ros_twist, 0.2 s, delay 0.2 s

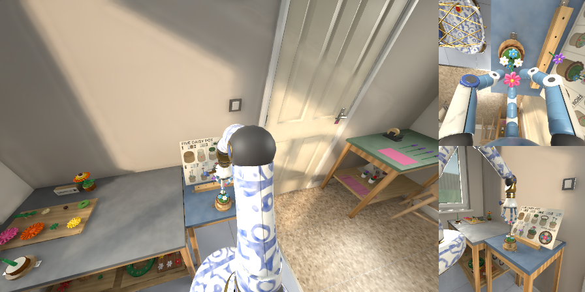R 479 -103 190, 2 -1 -100, 86 -51 2, 29, tips 0 -22 146, 20 11 146, -19 11 146. Base. Camera 21 117 810, 74 -32 -59, -39 -92 0

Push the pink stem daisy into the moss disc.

twist: {linear: {x: 0.001, y: -0.002, z: -0.022}, angular: {x: 0.00, y: 0.00, z: 0.00}}
gripper: {position: 0.014}
thumb: {thumb_x: 0.000, thumb_y: 0.000, thumb_z: 0.000}
index: {index_x: 0.000, index_y: 0.000, index_z: 0.000}
middle: {middle_x: 0.000, middle_y: 0.000, middle_z: 0.000}
cmd_vel: {linear: {x: 0.000, y: 0.000}, angular: {z: 0.00}}
